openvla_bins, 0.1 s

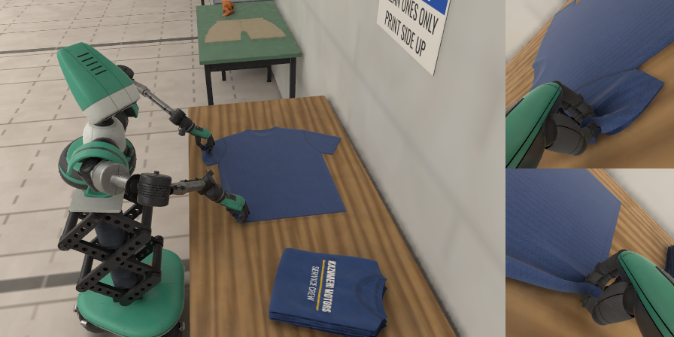R -60 192 1765, 7 80 60, 99 -13 5, 0, tips 17 44 121, 21 59 125, 4 60 124, -13 56 122, -28 58 109. L -229 -87 2151, 7 80 60, -99 13 -5, 0, tips 15 -47 120, 20 -61 125, 4 -59 124, -13 -56 122, -28 -58 109. Base. Camera 2019, -3 -80 -60

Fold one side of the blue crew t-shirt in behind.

128 129 128 128 128 128 0 128 128 128 128 128 128 128 128 128 128 127 128 128 127 128 128 128 128 128 128 128 0 128 126 127 128 129 128 128 129 128 128 129 128 129 129 128 128 128 128
